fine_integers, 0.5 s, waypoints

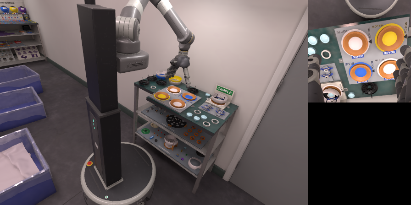R 409 -96 204, 0 -1 -100, 0 100 -1, 152, tips 0 -92 176, 30 90 178, 0 90 178, -30 90 178. Base. Camera -406 -824 674, 55 65 -53, 79 -60 9
40890,-9587,20411,-70,-31392,96,15230,0,-9239,17603,3034,9019,17820,0,9019,17821,-3034,9018,17821,0,0,0

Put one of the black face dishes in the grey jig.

44842,3025,18663,-9,-31414,-2,15230,0,-9233,17606,3034,9011,17824,0,9012,17824,-3034,9012,17824,5,0,3
